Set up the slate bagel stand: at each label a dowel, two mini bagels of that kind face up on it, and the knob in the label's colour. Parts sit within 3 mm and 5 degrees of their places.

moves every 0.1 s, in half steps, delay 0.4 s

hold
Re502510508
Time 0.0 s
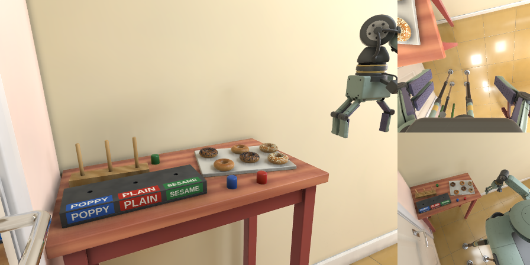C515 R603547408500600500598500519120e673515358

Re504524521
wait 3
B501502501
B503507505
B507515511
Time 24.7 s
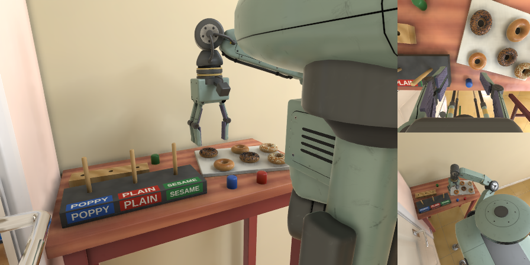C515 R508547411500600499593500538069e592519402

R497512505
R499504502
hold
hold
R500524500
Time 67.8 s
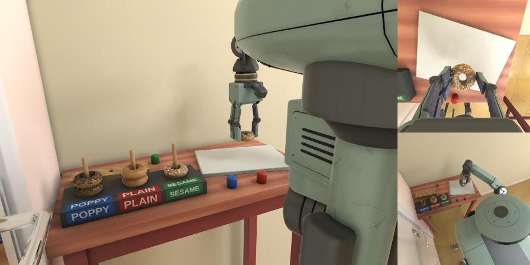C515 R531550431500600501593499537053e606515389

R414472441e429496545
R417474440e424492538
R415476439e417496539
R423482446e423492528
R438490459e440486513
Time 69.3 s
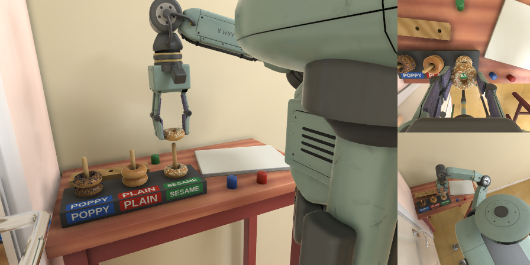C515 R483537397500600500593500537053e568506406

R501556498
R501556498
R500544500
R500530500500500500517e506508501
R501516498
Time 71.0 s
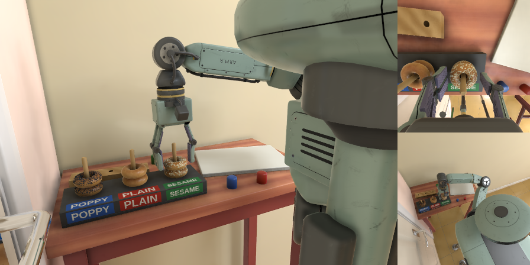C515 R483554397500600500593500537070e571513409

R587496487e578518479
R591534484e589538481
R590558486e589554481
R586566488e586558477
R570564493e580536462
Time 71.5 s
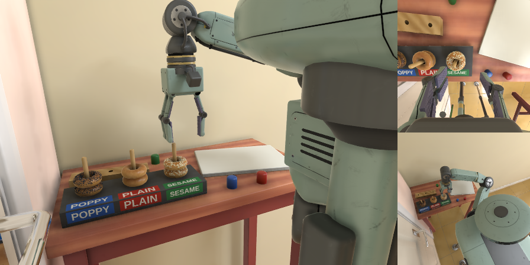C515 R492538396500600501593500538069e577509405

R550558500e561520461
R527548506e534520480
R507536508
R498522508
R498512503
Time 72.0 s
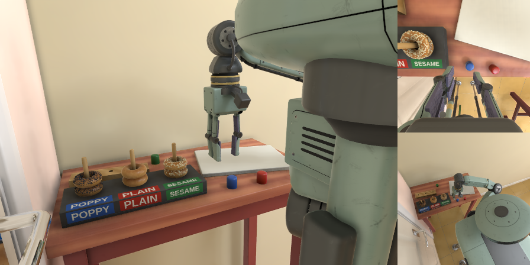C515 R515551393499600501593500538042e600521398

hold
hold
hold
R498522499
R498544499500500500470
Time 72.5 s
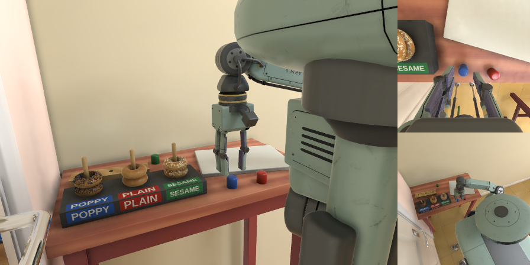C515 R518560394500600500593500538042e605525396

R498546499
R500532500
R500514500
R500504500
hold
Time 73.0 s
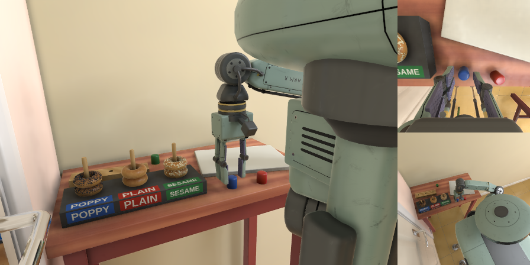C515 R518566394500600500593500537039e605527396

hold
hold
hold
R497482498
R490462497
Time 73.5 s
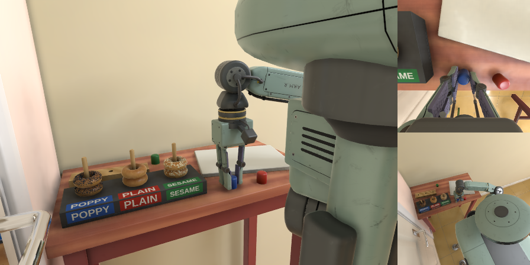C515 R518569394500600500593500537024e606529397

R468452487e466454508
R443452475e442440518
R424454464e423434524
R412458460e412434522
R408460460e398454531
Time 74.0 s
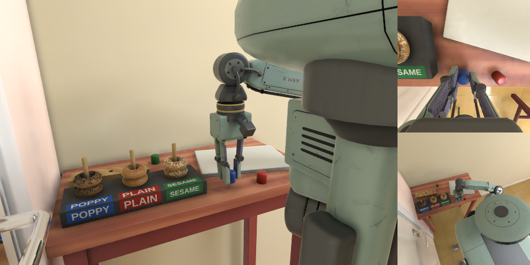C515 R516563393500600500593500537023e604527397

R408464463e391480540
R407466469e383496542
R403464473e381492530
R402466480e381496521
R401464484e386492508
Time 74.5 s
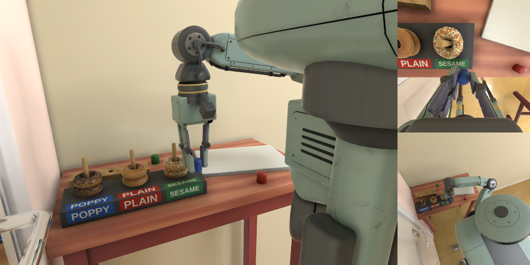C515 R494551384501600500593499538023e582511403

R401466493e396484493
R402466498e394500494
R401466502e394504489
R401472505e406492475
R410478505
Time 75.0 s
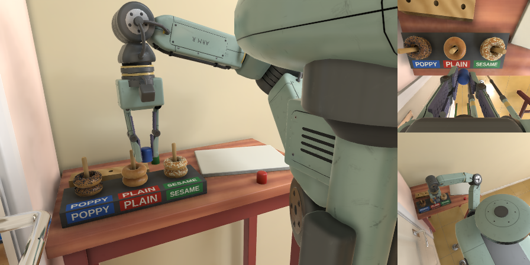C515 R467542378501600500593500538023e550508410

R426488505
R453502506
R475510504
R491508504
R497504501
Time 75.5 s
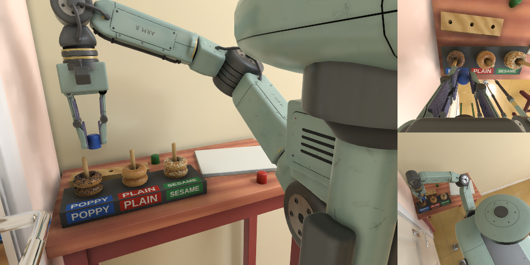C515 R442534378501600500593499537023e523506405

hold
hold
hold
hold
R502510501
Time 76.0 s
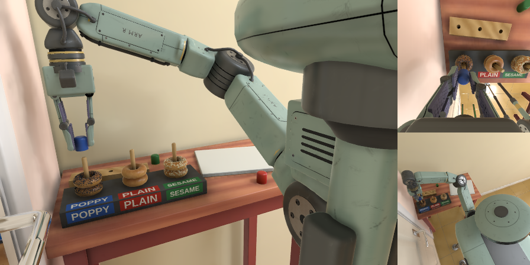C515 R436535378500600500593500537023e517507403

R502520501
R500524500
R500522500
R500522500
R500524500
R500526500
R499528502
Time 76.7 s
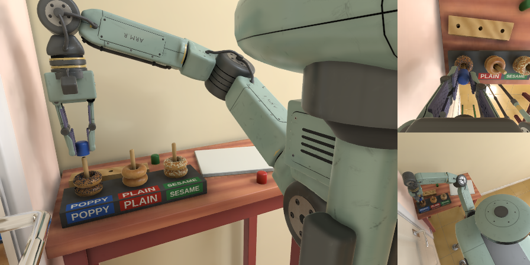C515 R437539378500600500593500538023e518508404

R499522502
hold
hold
R499508502498500499518
R499502502
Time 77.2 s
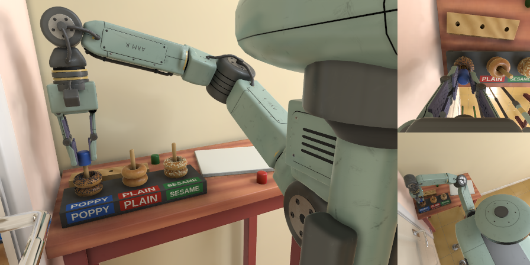C515 R437544378499600500593500537023e518511406

R500500500
hold
hold
hold
hold
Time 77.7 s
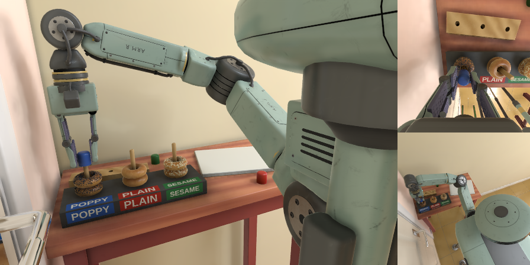C515 R436544379500600500593500537030e518511406

hold
R500480500
R502460505
R511448522
R521448541
R532468566
